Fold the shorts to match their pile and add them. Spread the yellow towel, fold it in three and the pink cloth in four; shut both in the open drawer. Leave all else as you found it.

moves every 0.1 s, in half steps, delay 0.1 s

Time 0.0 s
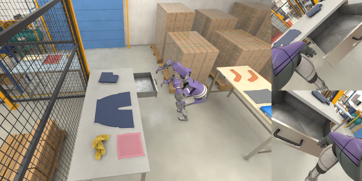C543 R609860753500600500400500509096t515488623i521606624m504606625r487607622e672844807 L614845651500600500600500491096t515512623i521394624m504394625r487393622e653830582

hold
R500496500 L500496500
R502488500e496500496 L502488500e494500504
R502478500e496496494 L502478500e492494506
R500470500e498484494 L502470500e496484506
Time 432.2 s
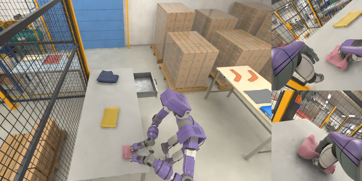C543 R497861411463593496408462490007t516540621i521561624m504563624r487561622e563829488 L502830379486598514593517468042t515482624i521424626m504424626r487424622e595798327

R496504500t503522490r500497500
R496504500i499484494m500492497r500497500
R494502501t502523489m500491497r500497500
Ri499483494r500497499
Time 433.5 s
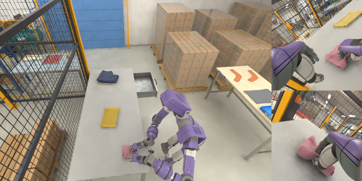C543 R496861411462593496408462490006t516539622i519560625m504560625r487557622e562829487 L502830379486598514593517468042t515482624i521424626m504424626r487424622e595798327

Rr500497499
Rm501491496
R498502500
R496498500 L500500500
R494490501 L502498498
R488478501500500498500 L506496497500500502500
R484466498500500496500t503526488 L508496497
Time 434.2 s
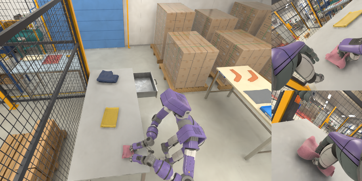C543 R495859411463593496408462490006t516539622i519560625m504559625r487557622e562828487 L503830379486598514593517468042t515482624i521424626m504424626r487424622e596798327

R482456496 L510496497498500502500
R482448498498502496500 L512496497498498502500
R490446501t503526488i501481493m500491496r501497499 L513496495
R496444502500500496500e476484497 L513496495500498502500
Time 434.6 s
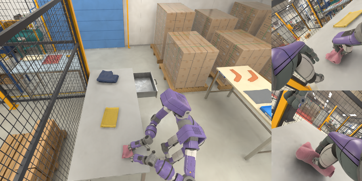C543 R492851411465594496407465490005t515539622i519560625m504560625r487557622e558826486 L505829378485598513593519468042t515482624i521424626m504424626r487424622e598796326

R499444506m501490496 L514498498500498502500
R501444512502500498500t502527487i498481492 L512498499500496502500
R502446518500500496500r500497499 L512498499
R504450523t502528487 L512498499498498502500
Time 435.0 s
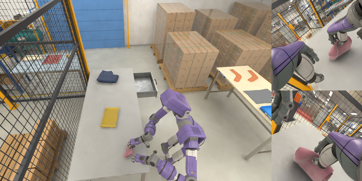C543 R492838412467594497406467490005t517539623i522559625m504559625r488556622e554823485 L507829377483598512593520470042t515482624i521424626m504424626r487424622e601794324

R507456531500500498500 L514498500498496502500
R510464539502500496500 L518496502
R511474547m500490496e494496534 L520494502500496502500
R513482550500500496500e500498540 L518494502
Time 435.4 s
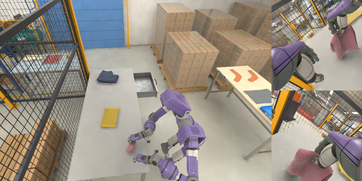C543 R493829419470595497405469490005t516539623i520559625m504559625r487556622e552822489 L511828377482598511594521472042t515482624i521424626m504424626r487424622e604792323

R513488552r500497499e505500543 L518494502498498502500
R514492554i499480492e509502543 L516494502498498502500
R515492552500502498500e509502543 L516494504500498502500
R514492554 L516496504500498502500
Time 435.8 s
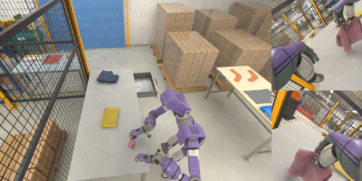C543 R496826430471596497405471490005t516539623i520559625m504558625r487556622e553822498 L514826378479597509594522474042t515482624i521424626m504424626r487424622e607790322

R516494554500500496500t504529486 L514494501498498502500
R516496554m501490496r501497500 L512496501498498502500
R516496556 L512496501
R515498552 L512494501500498502500
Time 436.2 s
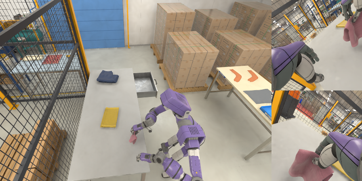C543 R500824442473596497404473490005t515538623i518559625m504558625r487555622e557822509 L517825378478597508594524475042t515482624i521424626m504424626r487424622e610788321

R515498552502500498500r500497499 L512494501
R516498554 L512496501500498502500
R516498554e522488555 L510498501
R517498552e524484555 L510496501498498502500
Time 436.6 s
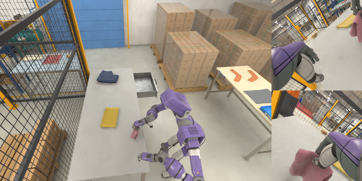C543 R503824454474596497404474489005t515538623i518559625m504558625r487554623e562821520 L520824378476597508594525476042t515482624i521424626m504424626r487424622e612785320

R515500550 L508494501
R514500542500500498500 L508496501
R511500533 L506498501
R506500523 L504498500
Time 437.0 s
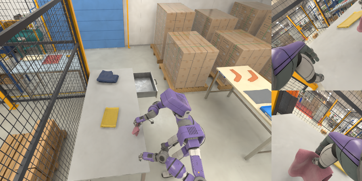C543 R507823464474597497404474489005t515538623i518559625m504558625r487554623e568818531 L522823379475597506594526477042t515482624i521424626m504424626r487424622e613783319

R502500514
hold
hold
hold
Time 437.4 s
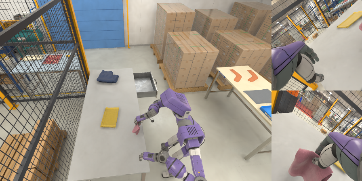C543 R508823468474597497404474489005t515538623i518559625m504558625r487554623e570817534 L522823379475597507594526477042t515482624i521424626m504424626r487424622e613783319

hold
hold
hold
hold
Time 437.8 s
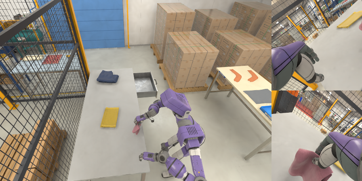C543 R508823468474597497404474489005t515538623i518559625m504558625r487554623e570817534 L522823379475597507594526477042t515482624i521424626m504424626r487424622e613783319

hold
hold
hold
hold
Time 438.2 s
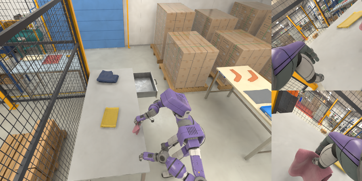C543 R508823468474597497404474489005t515538623i518559625m504558625r487554623e570817534 L522823379475597507594526477042t515482624i521424626m504424626r487424622e613783319

hold
hold
hold
hold
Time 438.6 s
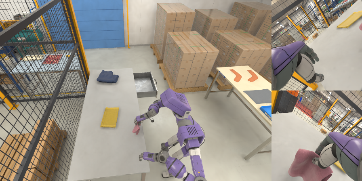C543 R508823468474597497404474489005t515538623i518559625m504558625r487554623e570817534 L522823379475597507594526477042t515482624i521424626m504424626r487424622e613783319

hold
hold
hold
hold
hold
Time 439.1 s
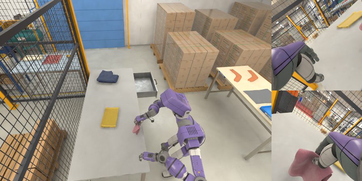C543 R508823468474597497404474489005t515538623i518559625m504558625r487554623e570817534 L522823379475597507594526477042t515482624i521424626m504424626r487424622e613783319

hold
hold
B499498500
B497495500
B495492500
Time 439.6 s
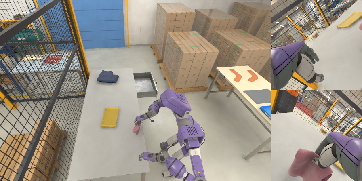C543 R508823468474597498404474489005t515538623i518559625m504558625r487554623e570817534 L522823379475597507594526477042t515482624i521424626m504424626r487424622e613783319

B493488500
L502500500 B490484500
B488481500
B487478500
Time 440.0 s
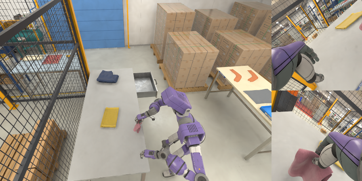C543 R511823474474597498404474489005t515538623i518559625m504558625r487554623e572817540 L525823385476597507594525477042t515482624i521424626m504424626r487424622e616782325

B485475500
B483472501
B482470501
B480468500
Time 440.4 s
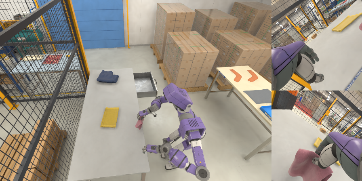C543 R516823486474597497404474489005t515538623i518559625m504558625r487554623e578817551 L531823397475597507594525477042t515482624i521424626m504424626r487424622e622782336

B479466500
B478464500
B478462500
B478462500
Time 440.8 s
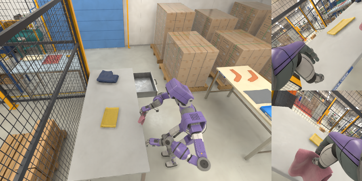C543 R524823502474597497404474489005t515538623i518559625m504558625r487554623e585817567 L539823413475597507594526477042t515482624i521424626m504424626r487424622e629782352

B477461501
B476461501
B477462500
B477463500
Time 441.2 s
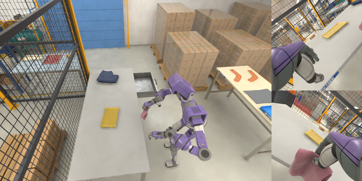C543 R532823520474597497404474489005t515538623i518559625m504558625r487554623e593817585 L547823431475597506594526477042t515482624i521424626m504424626r487424622e638782370

B478464500
B478464500
B479466500
B480468501
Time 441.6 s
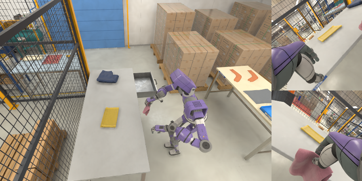C543 R540823537474597497404474489005t515538623i518559625m504558625r487554623e601817601 L555823448475597506594526477042t515482624i521424626m504424626r487424622e646782386

B482470501
B484473500
B485475500
B487479500
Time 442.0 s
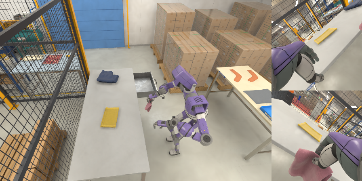C543 R547823550474597497404474489005t515538623i518559625m504558625r487554623e608817616 L562823461475597506594526477042t515482624i521424626m504424626r487424622e652782401

B489482500
B492485500
B493488500
B495492500
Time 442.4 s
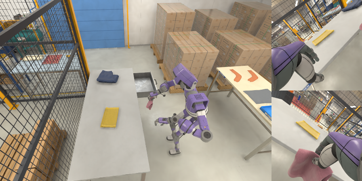C543 R550823558474597497404474489005t515538623i518559625m504558625r487554623e612817624 L565823469475597506594526477042t515482624i521424626m504424626r487424622e656782409

hold
B500499500
B500499500
B500496500
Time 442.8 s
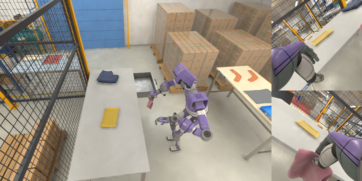C543 R551823559474597497404474489005t515538623i518559625m504558625r487554623e613817627 L566823470475597506594526477042t515482624i521424626m504424626r487424622e657782412

B500494500
B500492500
B500490500
B500488500
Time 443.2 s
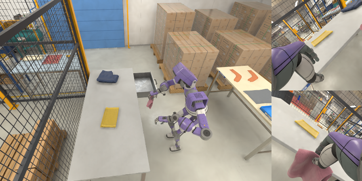C543 R551823562474597497404474489005t515538623i518559625m504558625r487554623e613817629 L566823473475597506594526477042t515482624i521424626m504424626r487424622e657782414

B499487500
B499485500
B500483500
B500482500
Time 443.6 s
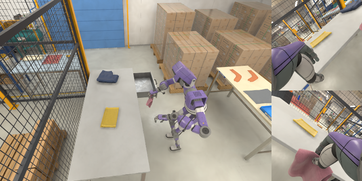C543 R550823568474597497404474489005t515538623i518559625m504558625r487554623e612817634 L565823479475597506594526477042t515482624i521424626m504424626r487424622e657782419

B500480500
B500478499
B500477499
B499475500
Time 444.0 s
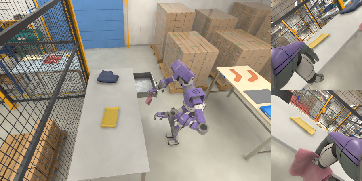C543 R549823577474597497404474489005t515538623i518559625m504558625r487554623e611817643 L564823488475597507594526477042t515482624i521424626m504424626r487424622e656782428

B499473500
B500472500
B500471500
B500470500
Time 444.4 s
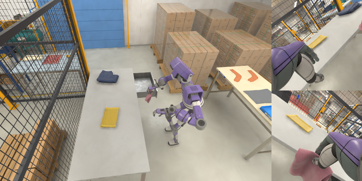C543 R548823589474597497404474489005t515538623i518559625m504558625r487554623e610817655 L563823500475597506594526477042t515482624i521424626m504424626r487424622e655782440

B499469499
B499467499
B499466500
B500464500
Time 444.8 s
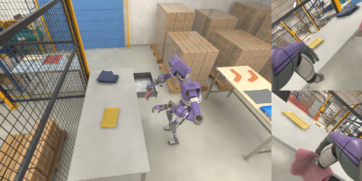C543 R547823603474597497404474489005t515538623i518559625m504558625r487554623e609817668 L562823514475597507594526477042t515482624i521424626m504424626r487424622e653782453

B500463500
B500463500
B499463500
B499462499
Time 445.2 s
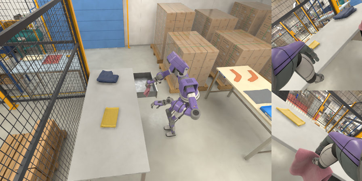C543 R546823620474597497404474489005t515538623i518559625m504558625r487554623e608817684 L560823530475597506594525477042t515482624i521424626m504424626r487424622e652782469

B499461499
B500460500
B500460500
B499460499
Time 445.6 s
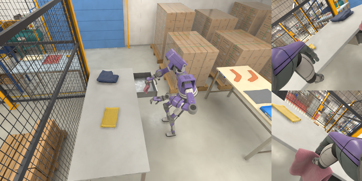C543 R544823637474597497404474489005t515538623i518559625m504558625r487554623e606817701 L559823548475597506594526477042t515482624i521424626m504424626r487424622e650782486

B499459499
B500459500
B500459500
B499459500
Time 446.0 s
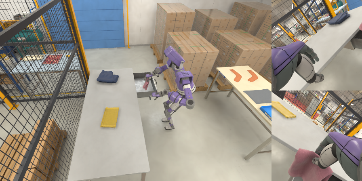C543 R543823655474597497404474490005t515538623i518559625m504558625r487554623e605817719 L557823566475597507594526476042t515482624i521424626m504424626r487424622e648782504

B499460500
B499461499
B500460499
B500460500
